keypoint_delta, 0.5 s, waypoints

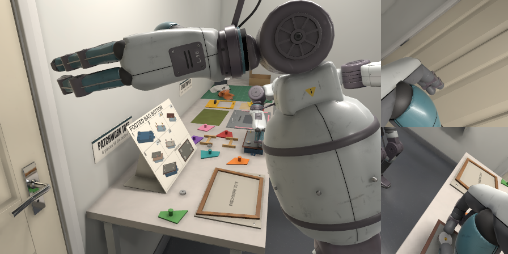R 338 588 1259, 2 100 1, -21 2 -98, 7, tips 23 38 133, 27 76 135, 8 54 85. L -119 48 420, -73 9 68, 66 -19 73, 119, tips 21 14 152, 30 -130 154, 6 -130 154. Base. Camera 636, 0 36 93, 100 1 0

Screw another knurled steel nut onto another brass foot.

R504501505508500480483500515t502506498i501494498m500501495 L500500500499501500500501500t500500500i500500500m500500500
